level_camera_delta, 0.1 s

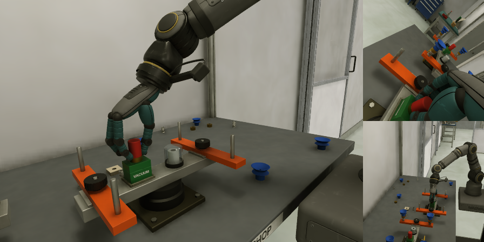R -85 129 333, 1 100 0, -85 1 -53, 14, tips 11 26 104, 18 52 105, 3 52 104. Base. Camera 247, -1 23 97, 100 6 0

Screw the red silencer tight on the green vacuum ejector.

R501500500500556500486t504517494i499487495m500496498 B500500500
